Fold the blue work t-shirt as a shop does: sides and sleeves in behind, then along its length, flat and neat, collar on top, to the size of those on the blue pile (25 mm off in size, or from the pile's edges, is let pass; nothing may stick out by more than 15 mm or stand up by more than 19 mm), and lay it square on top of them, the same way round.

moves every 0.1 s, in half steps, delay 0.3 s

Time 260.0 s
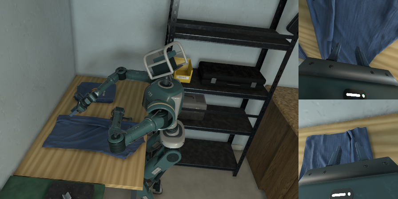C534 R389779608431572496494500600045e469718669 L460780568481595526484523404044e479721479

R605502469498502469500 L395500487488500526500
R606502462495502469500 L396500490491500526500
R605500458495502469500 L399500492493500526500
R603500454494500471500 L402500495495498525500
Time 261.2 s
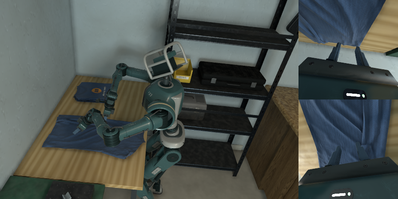C534 R451779586478597488499512599045e468715666 L400780562437576513480500402044e470723492

R578516427489500485500 L434518509504500514500
R571518426489500488500 L438518508502500513500
R563518430489502491500 L447522507502500510500
R555514436491502492500 L454518508503500508500
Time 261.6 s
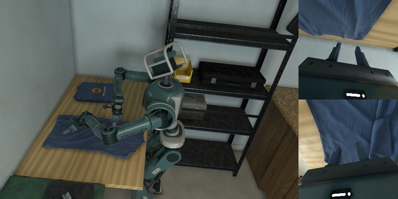C534 R471782570491598481503520598045e466719655 L382783564428567515480500402044e467726499

R547512445492502493500 L464516506503500505500
R534510458 L472510505502500504500
R522506471496500499500 L482508503502500504500
R510502485496500499500 L492504501
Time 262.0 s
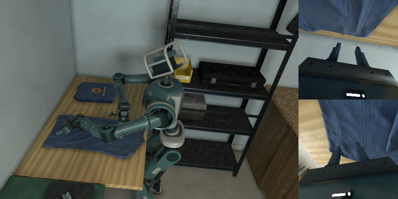C534 R483785556497597475505525597045e466725643 L372787565424563515480500402044e465730506

hold
hold
hold
B500501500
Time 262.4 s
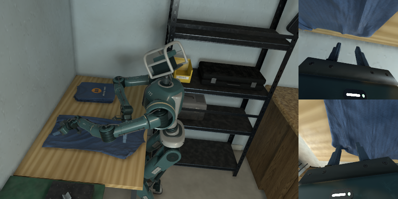C534 R486786552498596473506528596045e467727640 L369788565423562516480500402044e465731508

B500503498
B500505497
B500508495
B500509495
B500509494
